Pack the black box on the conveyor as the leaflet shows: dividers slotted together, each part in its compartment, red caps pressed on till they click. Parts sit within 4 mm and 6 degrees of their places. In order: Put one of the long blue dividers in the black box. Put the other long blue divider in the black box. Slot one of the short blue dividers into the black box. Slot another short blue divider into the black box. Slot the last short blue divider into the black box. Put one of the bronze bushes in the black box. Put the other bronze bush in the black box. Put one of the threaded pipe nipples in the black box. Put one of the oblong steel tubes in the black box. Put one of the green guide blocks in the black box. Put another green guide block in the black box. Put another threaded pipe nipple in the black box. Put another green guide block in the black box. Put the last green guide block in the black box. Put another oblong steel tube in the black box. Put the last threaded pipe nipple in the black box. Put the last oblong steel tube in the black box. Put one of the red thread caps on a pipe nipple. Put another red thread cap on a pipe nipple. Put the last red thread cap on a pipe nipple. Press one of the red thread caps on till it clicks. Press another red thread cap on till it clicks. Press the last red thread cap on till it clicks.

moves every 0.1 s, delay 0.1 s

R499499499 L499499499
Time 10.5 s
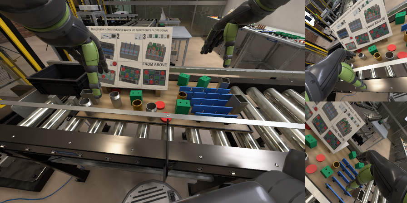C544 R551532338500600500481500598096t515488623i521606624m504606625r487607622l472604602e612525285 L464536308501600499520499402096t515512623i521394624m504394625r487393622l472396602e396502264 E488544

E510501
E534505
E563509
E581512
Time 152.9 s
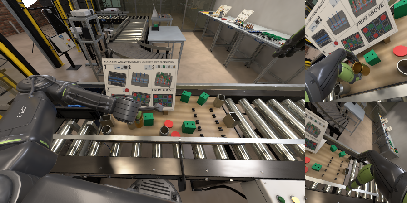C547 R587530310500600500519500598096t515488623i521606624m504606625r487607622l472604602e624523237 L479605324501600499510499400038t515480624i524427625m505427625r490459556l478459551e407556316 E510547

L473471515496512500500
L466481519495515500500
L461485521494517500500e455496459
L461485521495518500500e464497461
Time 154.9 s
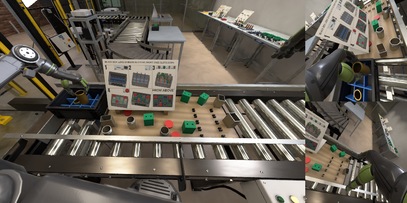C547 R588531310501600500519500598096t515488623i521606624m504606625r487607622l472604602e625524237 L398592354496600494410494458038t513479624i524427625m505427625r490457556l478459551e371553276 E510547

Re500500500 L472503501502512497500e505498512
L482501500502508498500
L492498500
hold
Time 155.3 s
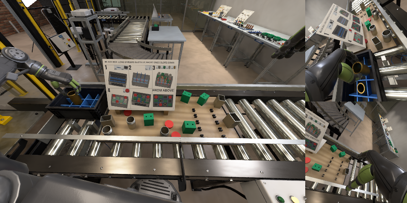C547 R588531310501600500519500598096t515488623i521606624m504606625r487607622l472604602e625524237 L388594355500600498404500472038t513480624i524427625m505427625r490457556l478459551e373553280 E510547

L501497498
hold
L501498499
L501501499
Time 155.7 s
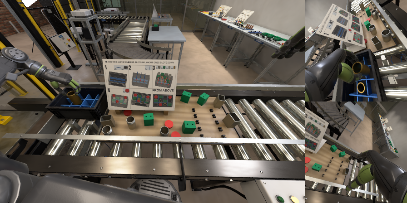C547 R588531310501600500519500598096t515488623i521606624m504606625r487607622l472604602e625524237 L387594355500600498404499472038t513480624i524427625m505427625r490457556l478459551e373553280 E510547

L501505498501501500500
L501514496
L501522495
L501526495t504469490
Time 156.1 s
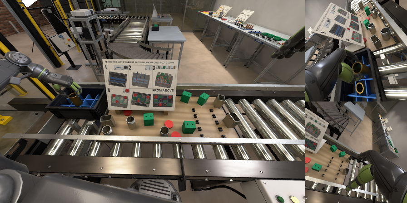C547 R588531310501600500519500598096t515488623i521606624m504606625r487607622l472604602e625524237 L387599355500600499404500473038t513480624i524427625m505427625r490457556l478459551e373554280 E510547

L501524496
L501516497
L501507498
L501502498
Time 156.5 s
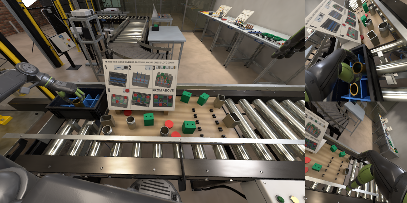C547 R588531310501600500519500598096t515488623i521606624m504606625r487607622l472604602e625524237 L388608354500600498404500473038t514480624i524427625m505427625r490457556l478459551e372556278 E510547

hold
hold
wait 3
L502496499
L503496498
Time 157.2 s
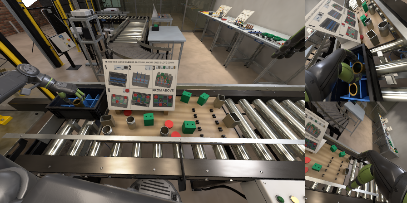C547 R588531310501600500519500598096t515488623i521606624m504606625r487607622l472604602e625524237 L387609354500600499404500473038t514480624i524427625m505427625r490457556l478459551e372556278 E510547

hold
hold
hold
L500498499
L500500500
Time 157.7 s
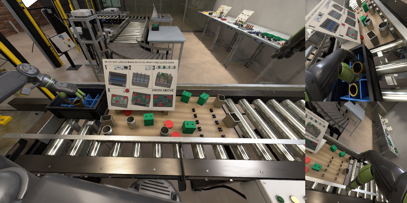C547 R588531310501600500519500598096t515488623i521606624m504606625r487607622l472604602e625524237 L388609353500600499404500473038t514480624i524427625m505427625r490457556l478459551e372556278 E510547

L500504500501500499500
L500510501
L500519500
L501525500
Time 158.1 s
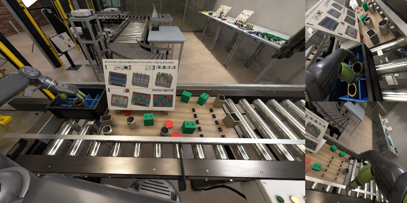C547 R588531310501600500519500598096t515488623i521606624m504606625r487607622l472604602e625524237 L387613354501600499404501473038t514480624i524427625m505427625r490457556l478459551e372557279 E510547

L501523499
L501517499
L501509498
L501504498t502476494i498513497m501512497
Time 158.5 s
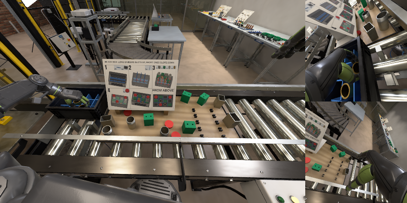C547 R588531310501600500519500598096t515488623i521606624m504606625r487607622l472604602e625524237 L387623354501600499404501473038t514480624i524427625m505427625r490457556l478459551e373559280 E510547

L501500499t501492499i499504499m500504499
Lt500501500i500499500m500499500
Lt500503500i500497500m499497500
Lt500504500i500495500m500495500
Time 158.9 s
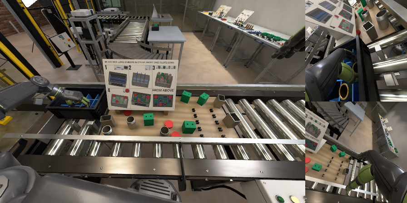C547 R588531310501600500519500598096t515488623i521606624m504606625r487607622l472604602e625524237 L388624355501600499404501473041t514482625i524426625m506426626r490457556l478459551e373560281 E510547

Lt500508500i500491500m500492500r500501502l500500503
Lt501506500i500495500m501495500r500502506l500501503
Lt501503500i500498500r500501504l501502506
Lr500501503l501501504
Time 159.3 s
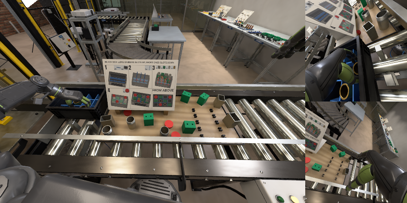C547 R587531310501600500519500598096t515488623i521606624m504606625r487607622l472604602e625524238 L387624355501600500404501473054t514488625i524418625m506419626r490458558l478459553e373560281 E510547

Lt500499500r501502503l500500503
Lt500499500r501502504l500500502
hold
Lr500499503l501501502
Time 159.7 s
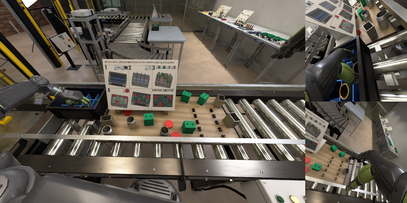C547 R588531310501600500519500598096t515488623i521606624m504606625r487607622l472604602e625524237 L387624355501600499404501473054t515488625i524419625m506419626r490461563l478460557e373560281 E510547

L501498498
L501492499
L501483499
L502471499
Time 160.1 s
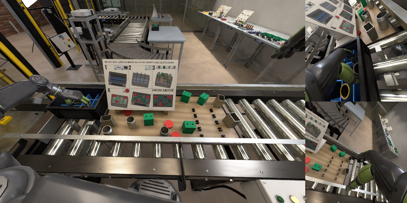C547 R588531310501600500519500598096t515488623i521606624m504606625r487607622l472604602e625524237 L388622355501600499404501473054t515488625i524419625m506419626r490460566l479461559e373560280 E510547

L506463499t500503500i500497500m500497500
L515464497500502500500
L527471496500504500500m500498500
L538480496500505500500t500501500
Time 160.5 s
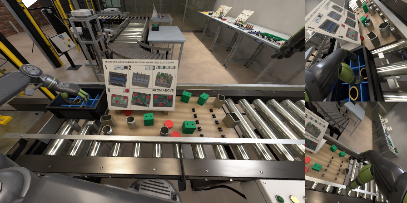C547 R588531310501600500519500598096t515488623i521606624m504606625r487607622l472604602e625524238 L392608354501600500403501475058t515490625i524417625m506416626r490460566l479461559e372557278 E510547

L545486495500506500500e500495502
L548488495500506500500e501495505
L548488494500506500500
L547489494500506499500
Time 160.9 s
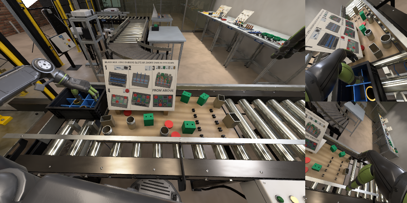C547 R588531310501600500519500598096t515488623i521606624m504606625r487607622l472604602e625524237 L410603352500600499401500483059t515490625i524416625m506416626r490460566l479461559e372555279 E510547

L543490494500506499500
L532492496501505500500
L521495497501503500500
L510497498
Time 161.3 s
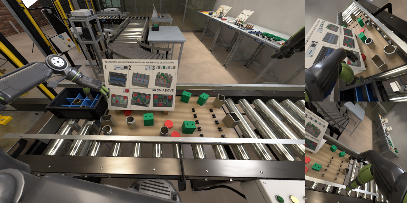C547 R587531310500600500519500598096t515488623i521606624m504606625r487607622l472604602e624524237 L425599350500600500400500491059t515490625i524416625m506416626r490460566l479461559e374555283 E510547

hold
hold
hold
hold
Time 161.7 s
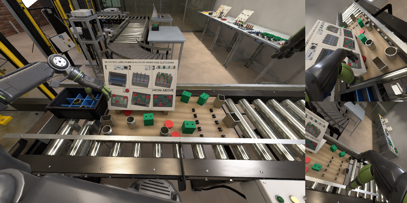C547 R587531310501600500519500598096t515488623i521606624m504606625r487607622l472604602e625524237 L428599350500600500400500492059t515490625i524416625m506416626r490460566l479461559e374555283 E510547

hold
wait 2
B499503500
B498514500
B495528500
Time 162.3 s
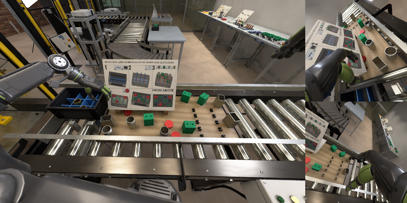C547 R587531310500600500519500598096t515488623i521606624m504606625r487607622l472604602e624524237 L427599350500600500400500491059t515490625i524416625m506416626r490460566l479461559e374555283 E510547

L494501499 B493541500
B492547501
B492547501
B492541501
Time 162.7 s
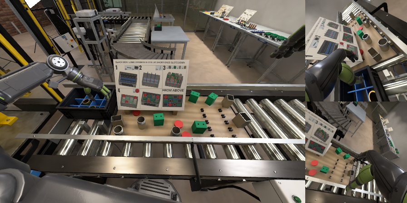C547 R586530310501600500519500598096t515488623i521606624m504606625r487607622l472604602e627523238 L427599350501600500400501491059t515490625i524416625m506416626r490460566l479461559e377555283 E510547

B494530500
B497515500
hold
hold
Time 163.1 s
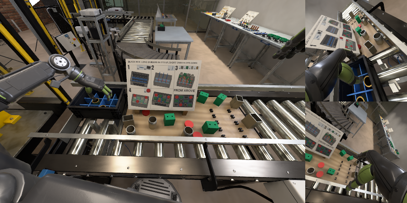C547 R589530310501600500519500598096t515488623i521606624m504606625r487607622l472604602e627524237 L429599350501600500400501491059t515490625i524416625m506416626r490460566l479461559e377555284 E510547

hold
hold
hold
hold
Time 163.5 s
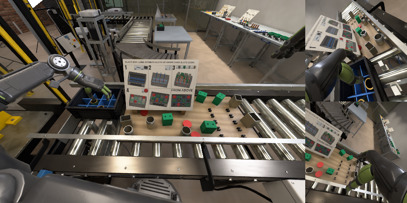C547 R587531310500600500519500598096t515488623i521606624m504606625r487607622l472604602e623524238 L427599350500600500400500492059t515490625i524416625m506416626r490460566l479461559e373555283 E510547

hold
hold
hold
L506500495500501500500
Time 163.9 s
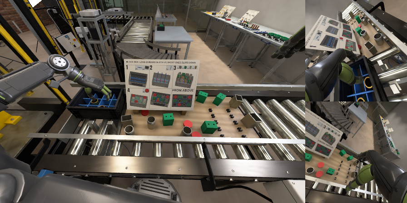C547 R587531310501600500519500598096t515488623i521606624m504606625r487607622l472604602e625524237 L428599350500600500400500491059t515490625i524416625m506416626r490460566l479461559e374555283 E510547

L511503489500502500500
L520507481500504500500
L528510475500505500500
L533511471500506500500
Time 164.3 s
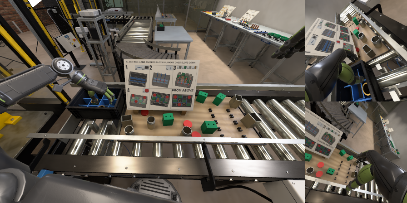C547 R587531310500600500519500598096t515488623i521606624m504606625r487607622l472604602e625524237 L434602344500600500400500496059t515490625i524416625m506416626r490460566l479461559e374555282 E510547

L535511470500506499500
L536511470500506499500
L536512470500506499500
L535512469501507500500
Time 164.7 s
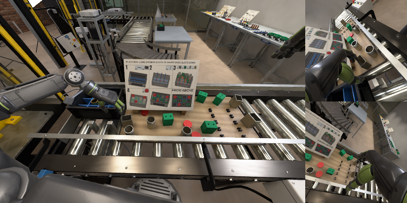C547 R587531310500600500519500598096t515488623i521606624m504606625r487607622l472604602e624524238 L448607332500600500400500505059t515490625i524416625m506416626r490460566l479461559e373557282 E510547

L534512470500507500500
L532513471500506499500e507502512
L529513475500505499500e507503512
L520510482500504499500
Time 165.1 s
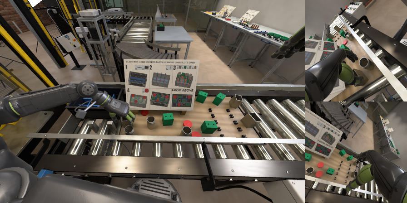C547 R587531310500600500519500598096t515488623i521606624m504606625r487607622l472604602e624524238 L462613319500600500401500514059t515490625i524416625m506416626r490460566l479461559e376558286 E510547

L512507489
L505504494
hold
hold
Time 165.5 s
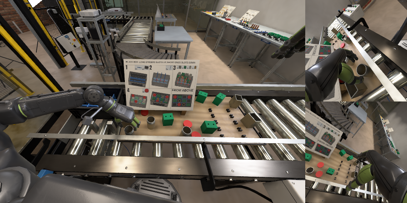C547 R587531310500600500519500598096t515488623i521606624m504606625r487607622l472604602e624524238 L467616315501600500401501516059t515490625i524416625m506416626r490460566l479461559e377560289 E510547

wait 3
L499499500
hold
L499500500
hold
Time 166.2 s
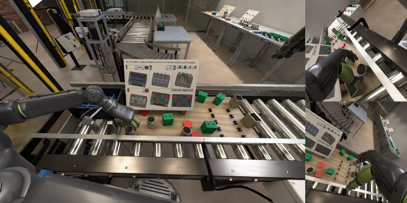C547 R587531310500600500519500598096t515488623i521606624m504606625r487607622l472604602e624524238 L467616316501600500401501516059t515490625i524416625m506416626r490460566l479461559e377560288 E510547

L499499499
hold
L499501499
L499506498500501500500
L498511498
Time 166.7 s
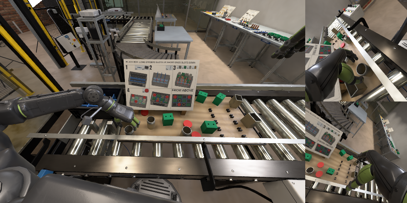C547 R587531310500600500519500598096t515488623i521606624m504606625r487607622l472604602e624524238 L467616316501600500401501516059t515490625i524416625m506416626r490460566l479461559e377560288 E510547

L498515498
L498514499
L499509499
L500504499
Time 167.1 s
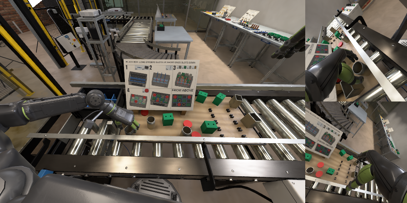C547 R587531310500600500519500598096t515488623i521606624m504606625r487607622l472604602e624524238 L466622315501600499401501517059t515490625i524416625m506416626r490460566l479461559e377562288 E510547

hold
hold
Lt500495500i500505500m500505500
hold
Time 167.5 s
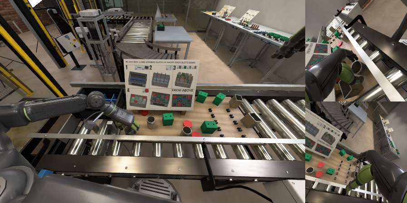C547 R587531310500600500519500598096t515488623i521606624m504606625r487607622l472604602e624524238 L466623315501600500401501517059t515490625i524416625m506416626r490460566l479461559e377562288 E510547

Li500505500m500505500
Lt500496500i500505500m500506500
Lt500496500i500505500m500506500
Lt500496500i500505500m500502500
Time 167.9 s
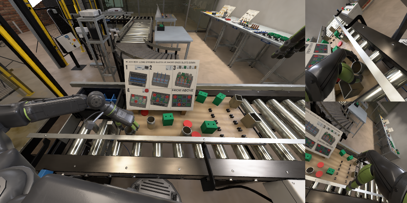C547 R587531310500600500519500598096t515488623i521606624m504606625r487607622l472604602e624524238 L466623315501600500401501517048t515485625i524422625m506422626r490460566l479461559e378562288 E510547

Lt500496500i500505500m500499500
Lt500499500i500501500m500502499
Lt501488498i499506499m500508498r500500498l500500499
Lt502476494i499511497m499514496r500500497l500500497
Lt503468491i498516496m499516495l501500497
Lt502470491r500500497
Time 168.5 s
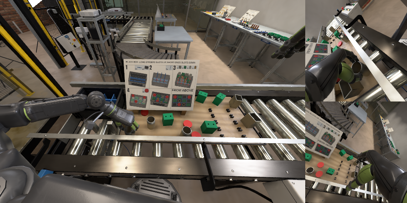C547 R587531310500600500519500598096t515488623i521606624m504606625r487607622l472604602e624524238 L466623315501600500401501517040t515481624i524426625m506426625r490460564l479461558e377562288 E510547

Lt502469491i498516497m500517495r500500497l501499498
Ll500500498
Lr500500497l500500498
Ll500500498
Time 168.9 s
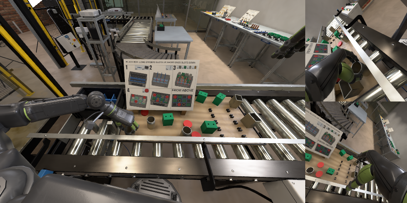C547 R587531310500600500519500598096t515488623i521606624m504606625r487607622l472604602e624524238 L466623315501600500401501517039t515481624i524427625m506426625r491460561l479461555e377562288 E510547

L499497499r499500497l500499498
L499493499
L500483500
L501471500r500499498l500499498
L500457500
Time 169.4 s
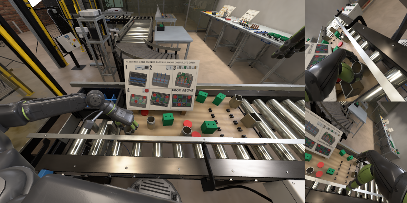C547 R587531310500600500519500598096t515488623i521606624m504606625r487607622l472604602e624524237 L466621315501600499401501517039t515481624i524427625m506426626r490460558l479460553e377561288 E510547

L498449501
L489452506499499501500r500498499
L479460512499497501500
L468468519500495500500
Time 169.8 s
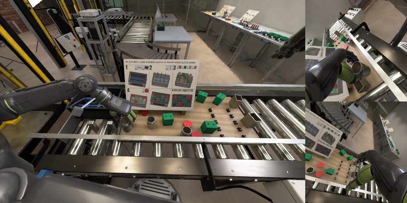C547 R587531310500600500519500598096t515488623i521606624m504606625r487607622l472604602e624524238 L464602317500600500401501517039t515481624i524427625m506426626r490459556l478459551e376557287 E510547

L459474523500494500500
L455478525500494500500
L455478526500493500500
Re500500500 L455481526500493501500e496493492
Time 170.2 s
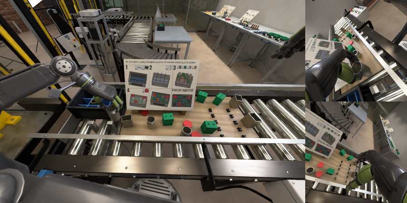C547 R587531310500600500519500598096t515488623i521606624m504606625r487607622l472604602e624524238 L448590326501600500400501509039t515481624i524427625m506426626r490458556l478459551e372554280 E510547

L455485526500494501500
L454494526500494501500
L453502526500493501500
L453508526500493501500
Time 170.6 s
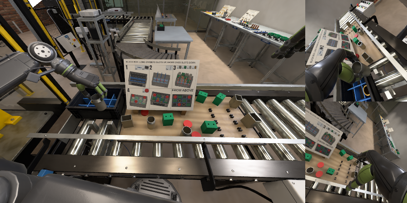C547 R588531310500600500519500598096t515488623i521606624m504606625r487607622l472604602e624524237 L429585338501600499400501499039t515481624i524427625m506426626r490458556l478459551e371552278 E510547

L453510526501494501500
L455510525501494501500
L459509523500494501500
L470506517500496501500
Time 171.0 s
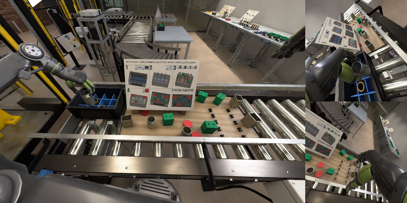C547 R588531310501600500519500598096t515488623i521606624m504606625r487607622l472604602e625524237 L409589350501600500401501489039t515481624i524427625m506426626r490458556l478459551e372553279 E510547

R501499498 L481503511501498501500t501469491l500499500
L492501504501499501500
L498499500
hold
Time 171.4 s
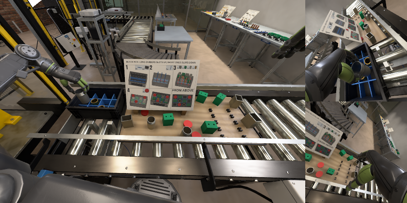C547 R587530310501600500519500598096t515488623i521606624m504606625r487607622l472604602e625524237 L400592356501600500401501485039t514481624i524427625m506426626r490458556l478458551e374554283 E510547

hold
hold
hold
L502497499
L503497498
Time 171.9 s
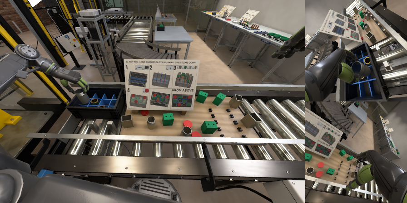C547 R587530310501600500519500598096t515488623i521606624m504606625r487607622l472604602e625524237 L399592356501600500401501485039t514481624i524427625m506426626r490458556l478458551e374554283 E510547

hold
hold
hold
L500502499
L500507499
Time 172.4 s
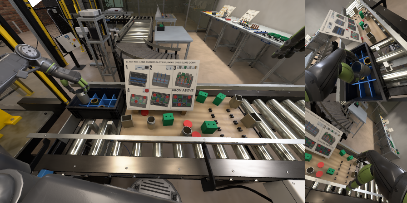C547 R587530310501600500519500598096t515488623i521606624m504606625r487607622l472604602e625524237 L400592356501600500401501485039t514481624i524427625m506426626r490458556l478458551e374554283 E510547

L499516498500500499500
L499523497
L499528495
L500527495
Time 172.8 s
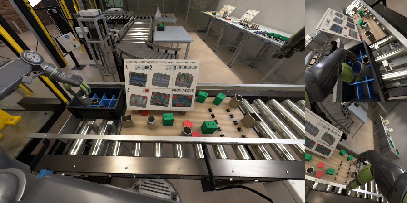C547 R587530310501600500519500598096t515488623i521606624m504606625r487607622l472604602e625524237 L399599356502600500401502485039t514481624i524427625m506426626r490458556l478458551e374555282 E510547

L501518496e498499497
L501509498e500498498
L501501499
hold
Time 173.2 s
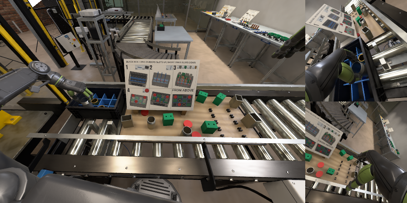C547 R587530310501600500519500598096t515488623i521606624m504606625r487607622l472604602e625524237 L399608355502600500401502485039t514481624i524427625m506426626r490458556l478458551e373556281 E510547

Lt503469491i498516496
L501498498
hold
L501499499
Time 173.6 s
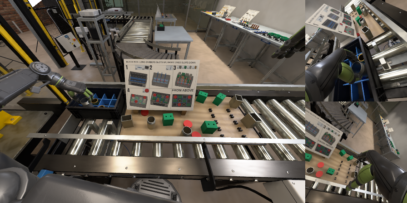C547 R587530310501600500519500598096t515488623i521606624m504606625r487607622l472604602e625524237 L399608354502600500401502485039t514481624i524427625m506426626r490458556l478458551e373556281 E510547

L501501499
L501507500501500500500
L501513500
L501521501
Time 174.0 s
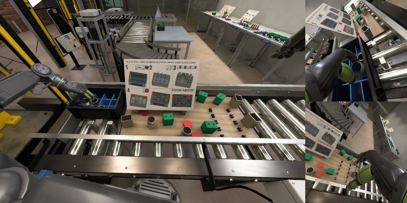C547 R587530310501600500519500598096t515488623i521606624m504606625r487607622l472604602e625524237 L399611355502600501401502485039t514481624i524427625m506426626r490458556l478458551e373557281 E510547

L501526500
L501523499
L500516499
L500508499
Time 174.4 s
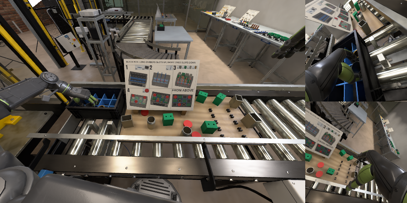C547 R587530310501600500519500598096t515488623i521606624m504606625r487607622l472604602e625524237 L400622355502600500401502485039t514481624i524427625m506426626r490458556l478458551e374559282 E510547

L501504499t503476494i499512497m500513496
Lt501492499i500504499m500504499
Lt500501500i500499500m500499500
Lt500503500i500496500m500497500
